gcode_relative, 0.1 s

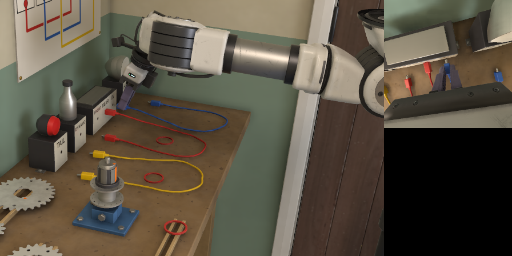R 782 -345 45, 36 -4 -93, -10 -99 0, 12. Base. Camera 453 935 586, 11 -90 -41, -99 -15 8

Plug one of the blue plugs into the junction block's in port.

G91 G1 X2.7 Y-0.2 Z0.1 A0.0 B0.0 C0.0 S0.0
